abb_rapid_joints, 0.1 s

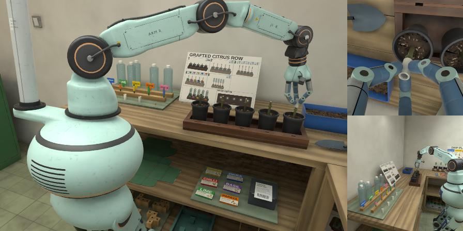R joints 54 63 40 5 60 -121, 437 -616 167, 14 -21 -97, 41 90 -13, 11, tips 0 -12 147, 12 7 147, -13 7 146. Torso joints 306. Base. Camera -594 -481 474, 86 33 -39, 36 -93 2
MoveAbsJ [54.1,63.0,39.7,4.7,59.5,-121.5], vmax, fine, tool0;
g_MoveTo 11.1;
Set_thumb [0.0,-12.4,146.5];
Set_index [12.1,6.6,146.7];
Set_middle [-12.5,7.3,146.2];
Set_torso [305.8];
Set_base [0.0,0.0,0.0];

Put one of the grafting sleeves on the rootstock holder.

MoveAbsJ [54.1,63.2,39.9,4.7,59.1,-121.5], vmax, fine, tool0;
g_MoveTo 0.0;
Set_thumb [0.0,-6.0,143.9];
Set_index [7.0,2.3,143.8];
Set_middle [-7.5,3.8,143.5];
Set_base [-0.3,0.0,0.0];
